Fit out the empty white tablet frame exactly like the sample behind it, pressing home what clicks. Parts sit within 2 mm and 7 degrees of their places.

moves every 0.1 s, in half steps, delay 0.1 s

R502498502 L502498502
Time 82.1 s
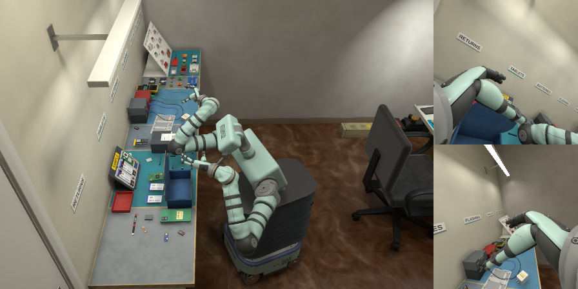C541 R456779669413538531515461591081t513490603i518589604m503590605e447823611 L473778547462509592592516537081t513510603i518411604m503411605e531827464

R504494502 L504494502
R506486502e511500485 L506486502e508488501
R506478504500500502500e520496475 L506476504500500502500e518474499
R508470505e526492476 L508468505e522466502
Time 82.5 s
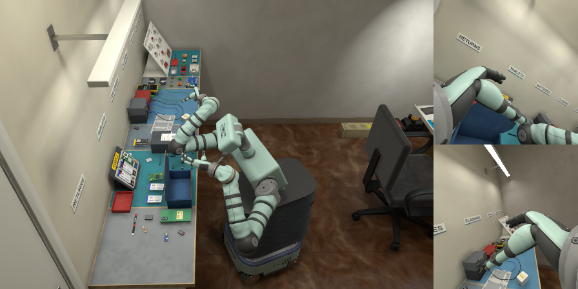C541 R456776669412537531515461591081t513490603i518589604m503590605e449821608 L474775547462509592592517537081t513510603i518411604m503411605e534823463

R506466502e529490480 L506464502e524464504
R504458502e531486480 L504456502e524458506
R504452502498500500500e533480482 L504450504e520452507
R504446502e535474482 L502446502498500500500e519448509
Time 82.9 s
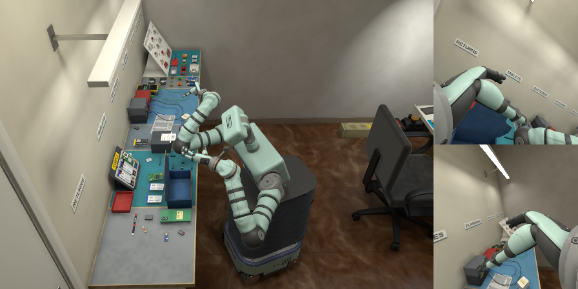C541 R458767669412537531516462591081t513490603i518589604m503590605e456814604 L475766547462509592591517537081t513510603i518411604m503411605e539812465

R502450502e535478486 L502450502e519452509
R502454502500500500500e533484490 L502454502e520456507
R500454502e533482490 L500454502e517456509
R500456502e533480492 L500454502e518456509
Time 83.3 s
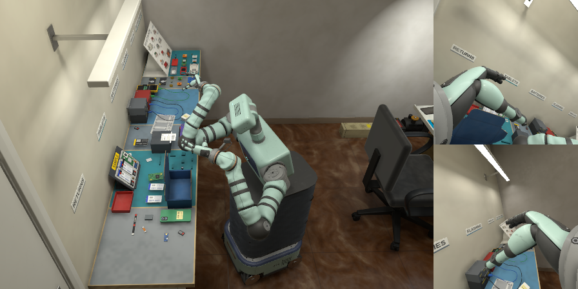C541 R458756669412537531516462591081t513490603i518589604m503590605e463807602 L475755547462510592592517536081t513510603i518411604m503411605e544801466

R502458502e530480494 L500458502e518458509
R502458502e530478494 L502458502e516460509
R500456502e530476494 L502456502e514458509
R502454502e528474495 L500454502e514458509
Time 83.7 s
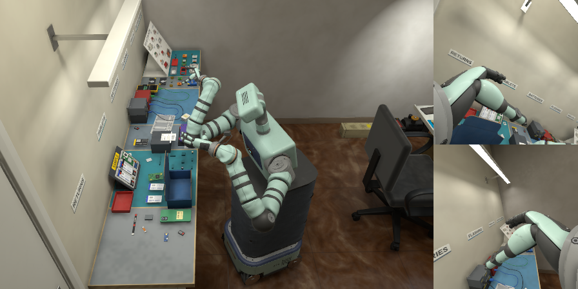C541 R458748669412537531516462591081t513490603i518589604m503590605e469802601 L475747547462510592592517536081t513510603i518411604m503411605e547793468

R502454502e528472495 L500454502e512456509
R500458502e528474495 L502458502e512460509
R500462502e526476497 L500460502e512462507
R500458502e524472497 L500458502e510460508
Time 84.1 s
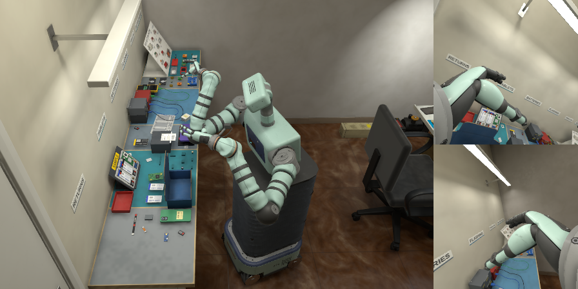C541 R458738669412537531516462591081t513490603i518589604m503590605e476793600 L475737547462510592592517536081t513510603i518411604m503411605e550781470

R500458502e524470497 L502458502e510460508
R502462502e524472497 L500460502e510462506
R502460502e522470497 L500460502e508462506
R500458502e522470497 L500460502e508462506
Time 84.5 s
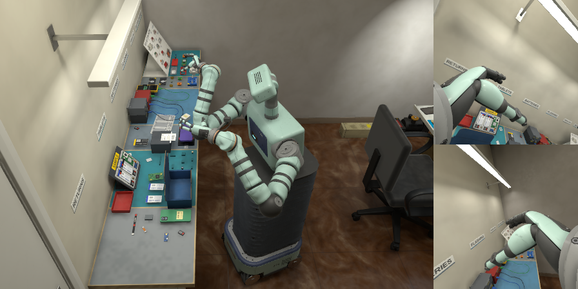C541 R457729669412537531516462591081t513490603i518589604m503590605e481785600 L475728547462510592592517536081t513510603i518411604m503411605e553772471

R500460502e522468499 L500458502e508460506
R502460502e522468497 L500458502e508460506
R502458502e520466497 L502460502e508462506
R500458502e520466499 L502460502e506462506
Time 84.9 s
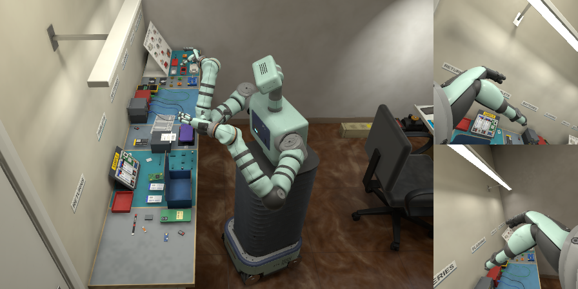C541 R457720669412537531516462591081t513490603i518589604m503590605e486777599 L474719547462510592592517536081t513510603i518411604m503411605e555762473

R500460502e520466497 L500458502e506460506
R500460502500500498500e520464497 L500458502e506458506
R500458502e518462497 L500458502e506458506
R500458502e520462495 L500458502e506458506
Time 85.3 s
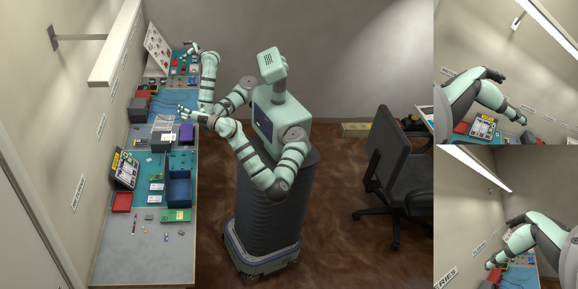C541 R457711669413538531515462591081t513490603i518589604m503590605e490768599 L474710547462510592592517536081t513510603i518411604m503411605e556753474

R500458502e520462495 L500460502502500498500e504458506
R500462502e520466495 L500462502e506460504
R500470502e520472495 L500470502e506466504
R500478502e516478495 L500476504e502476502
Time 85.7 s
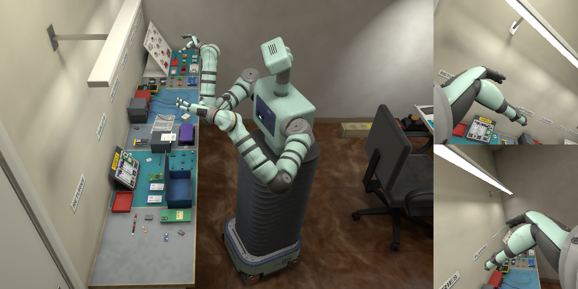C541 R456704669413538531515462591081t513490603i518589604m503590605e494760598 L474703547462509592592516536081t513510603i518411604m503411605e558744475

R500484502e512484493 L500484504e498484500
Re506492494 L500492502
hold
hold
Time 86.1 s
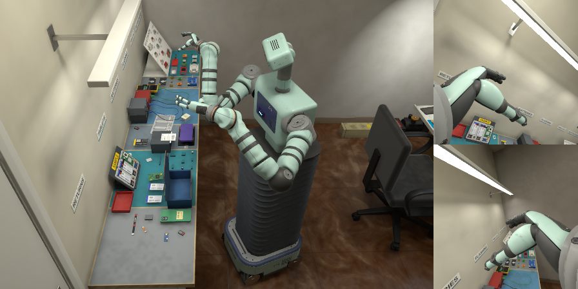C541 R456702668413538531515462591081t513490603i518589604m503590605e496758596 L473701547462509592592516536081t513510603i518411604m503411605e558742475

hold
hold
hold
R500494508502500502500
R495488514506502504500
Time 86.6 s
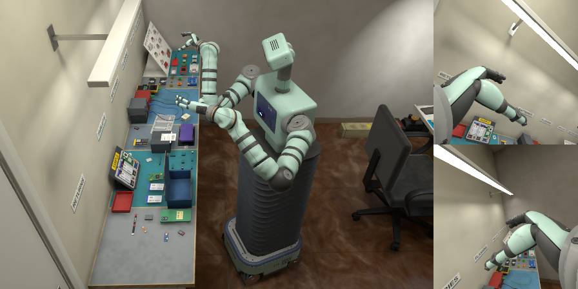C541 R456702668413538531515462591081t513490603i518589604m503590605e496758596 L473701547462509592592516536081t513510603i518411604m503411605e558742475

R491482524510504508500e473514529
R489476534511506513500e460522546
R484470539517506515500e453530562
R484462543523506517500e451532576
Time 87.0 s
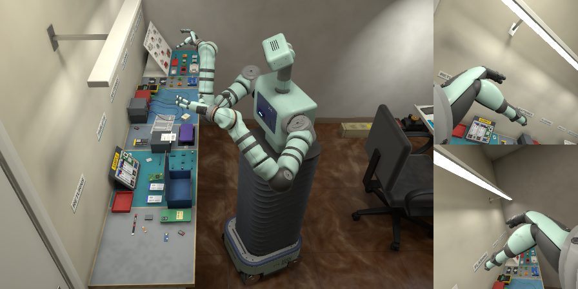C541 R453698674411528537522455587081t513490603i518589604m503590605e488762606 L473701546462509592592516537081t513510603i518411604m503411605e558742475

R484454545529506519500e450538594
R484448541535504520500e453542614
R485444533543500520500e460546632
R483444525549498516500e472544649
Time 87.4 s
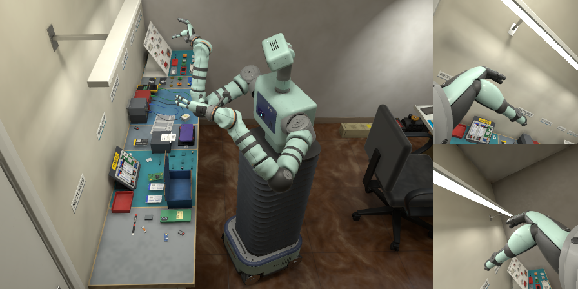C541 R450689682411510544531442575081t513490603i518589604m503590605e479768623 L473701547462509592592516537081t513510603i518411604m503411605e558742475

R480444511556496510500e485538664
R474450495560490505500e503528672
R467466477564484497500e524518683
R458494460569478487500e552510694
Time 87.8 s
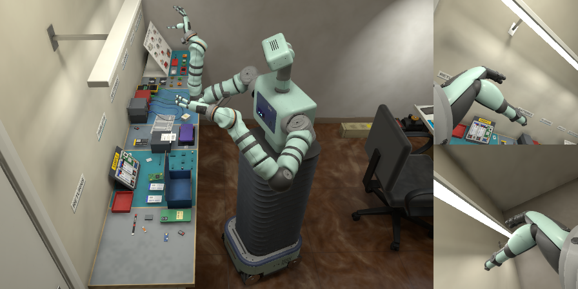C541 R444677684409486539534419548081t513490603i518589604m503590605e476776657 L473701547462509592592516536081t513510603i518411604m503411605e558742475

R448536450569472473500e578504686
R448580446564470463500e595500660
R460610446554468456500e600494634
R472628447546466452500e601484614
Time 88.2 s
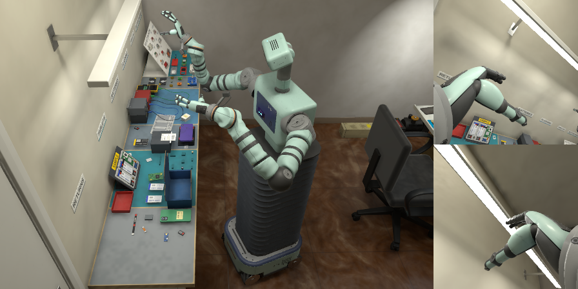C541 R431688671401493512507400501081t513490603i518589604m503590605e496777703 L473701547462509592592516536081t513510603i518411604m503411605e558742475

R486636449538466450500e596470594
R498638456532468447500e589456580
R506636460524470445500e577444567
R513632469518474445500e564434553
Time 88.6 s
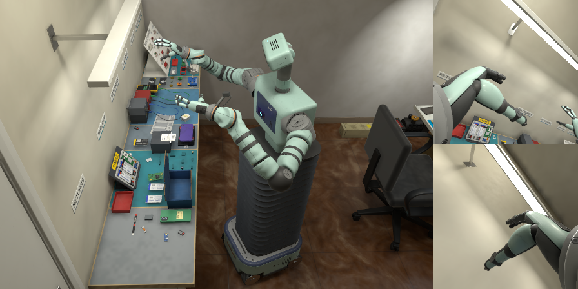C541 R428716662404525493477406475081t513490603i518589604m503590605e512772717 L473701547462509592592516536081t513510603i518411604m503411605e558742475

R519624477514480447500e550430540
R523614483512486448500e541430532
R527600487510490452500e525434519
R526584491506492460500e519442513
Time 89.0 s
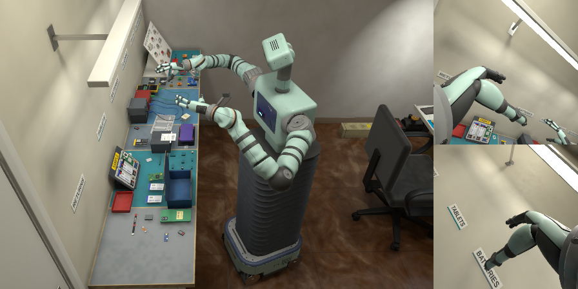C541 R433749656426566484445428458081t513490603i518589604m503590605e525755727 L473701547462509592592516536081t513510603i518411604m503411605e558742475

R524568493503494466500
R520548495505496474500
R516532497503498482500
R510514500
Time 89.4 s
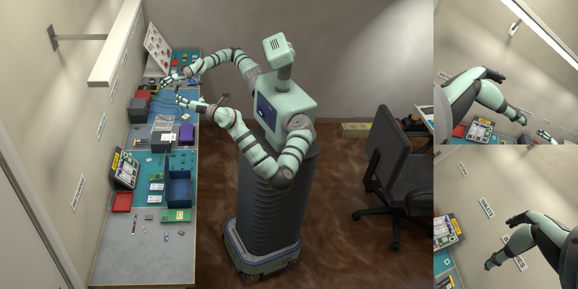C541 R438764654444581484432444453081t513490603i518589604m503590605e526748728 L473701547462509592592516536081t513510603i518411604m503411605e558742475

R504500500500500498500
hold
hold
hold
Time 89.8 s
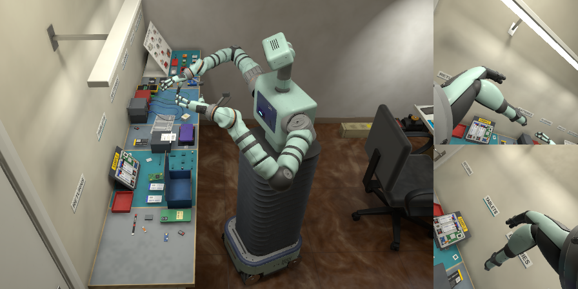C541 R438765654446582484431445453081t513490603i518589604m503590605e526748728 L473701547462509592592516536081t513510603i518411604m503411605e558742475

hold
hold
R506494498
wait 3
E497509
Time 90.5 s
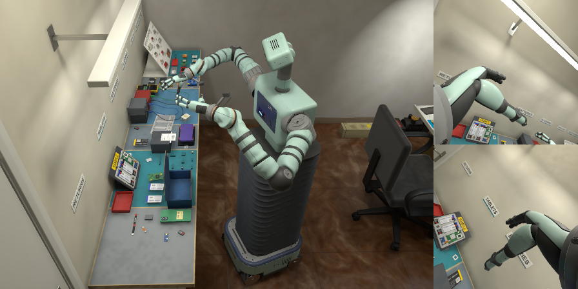C541 R439765654446582484431445453081t513490603i518589604m503590605e527748728 L473701547462509592592516536081t513510603i518411604m503411605e558742475

E488532
E478563
E470585
E469588
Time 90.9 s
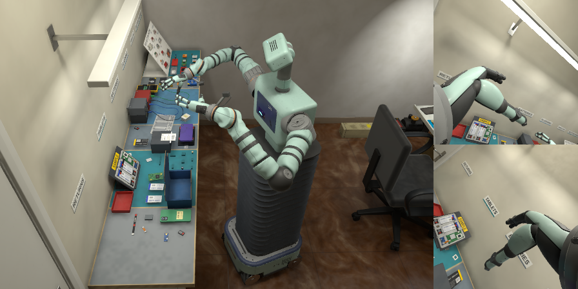C541 R439765654446582484431445453081t513490603i518589604m503590605e527748728 L473701547462509592592516536081t513510603i518411604m503411605e558742475

R504496500 E476568
hold
hold
hold
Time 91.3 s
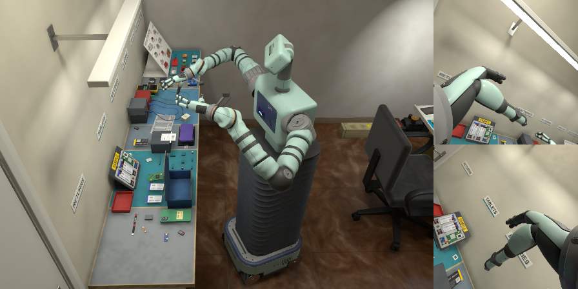C541 R439765654446582484431445453081t513490603i518589604m503590605e527748728 L473701547462509592592516536081t513510603i518411604m503411605e558742475

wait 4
Rm500499500
Ri498500500m500487500
Ri497500500m500460488
Ri496500500m501454471
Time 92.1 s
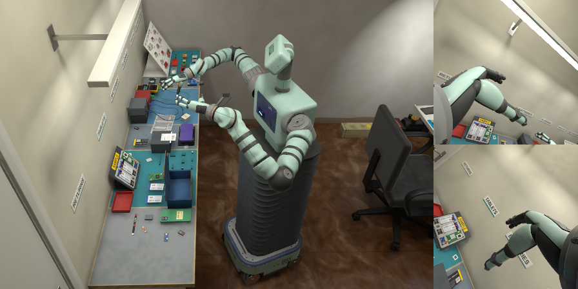C541 R439765654446582484431445453081t513490603i517589604m503586605e527748728 L473701547462509592592516536081t513510603i518411604m503411605e558742475

Ri497500500m502465461
Rm502484469
Ri499500500m501495484
hold
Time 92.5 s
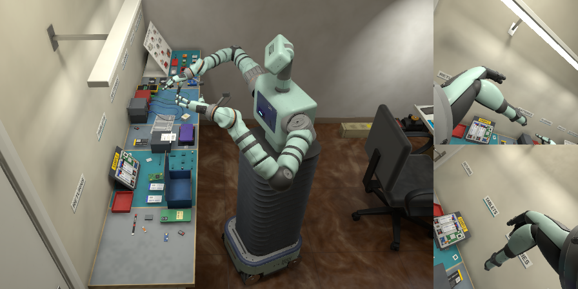C541 R439765654446582484431445453061t513489603i513589604m505537566e527748728 L473701547462509592592516536081t513510603i518411604m503411605e558742475

hold
L520514482490496499500
L538530461480492500500
L547536450474490501500
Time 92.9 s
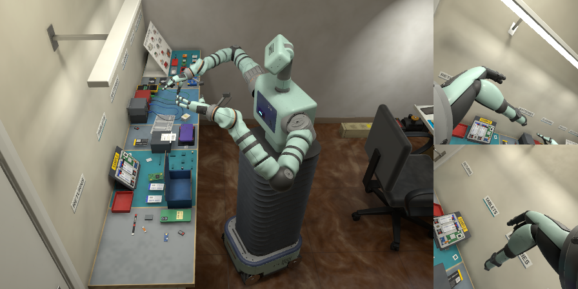C541 R439765654446582484431445453061t513490603i513589604m505536563e527748728 L474703546461512591591517537081t513510603i518411604m503411605e561742474

L546540448470490500500
L543542451468490498500
L537542453466488498500
L531540456466488498500
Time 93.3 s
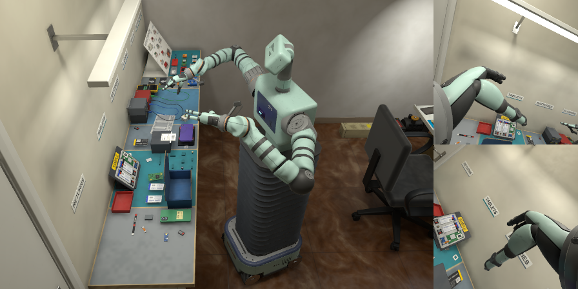C541 R439764654446582484431445453061t513490603i513589604m505536563e527748728 L484714533452534581588527540081t513510603i518411604m503411605e582738469

L529540458468490498500
L529540458468490498500
L529538456467488496500
L527538457465488496500
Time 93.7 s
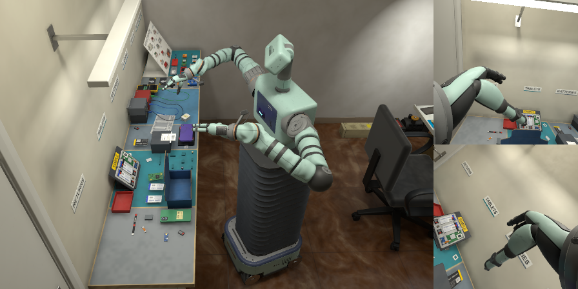C541 R439765654446582484431445453061t513490603i513589604m505536563e527748728 L490724523447554565584536540081t513510603i518411604m503411605e596733469

L527538459465488496500
L527538457467488496500
L525538457467490496500
L525540457465490496500
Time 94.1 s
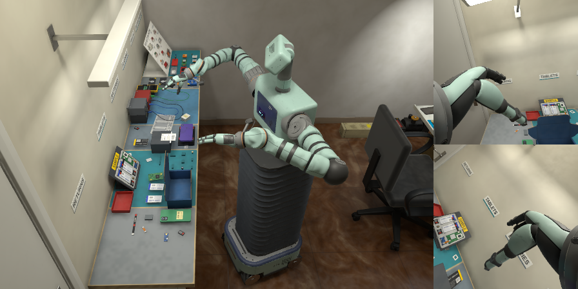C541 R439765654446582484431445453061t513490603i513589604m505536563e527748728 L495733513443568547582542538081t513510603i518411604m503411605e605727472

L525540457467490496500
L527540453467490494500
L526540451467490494500
L528540448467490494500
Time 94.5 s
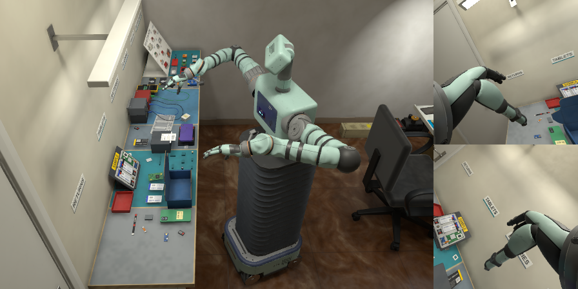C541 R439765654446582484431445453061t513490603i513589604m505536563e527748728 L500743503443579524581549532081t513510603i518411604m503411605e615717477

L530542446465490494500
L529544442465490494500
L531544436467492494500
L534544432467492496500
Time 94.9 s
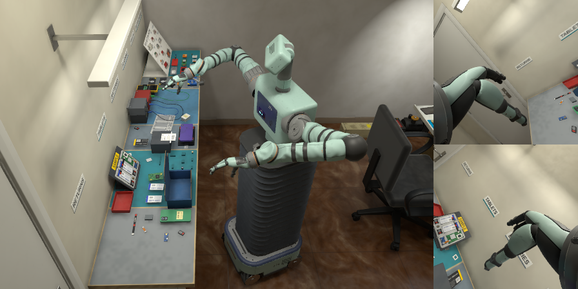C541 R439765654446582484431445453061t513490603i513589604m505536563e527748728 L507754488446584495581553524081t513510603i518411604m503411605e620710483

L536542429469492496500
L535534436475494495500
L528524448481496496500
L517512470
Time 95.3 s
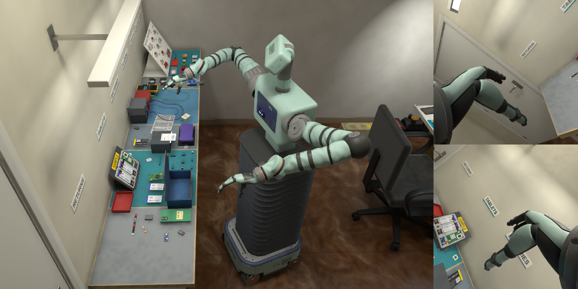C541 R439765654446582484431445453061t513490603i513589604m505536563e527748728 L514762474449583477582555517081t513510603i518411604m503411605e623710485

hold
hold
hold
hold
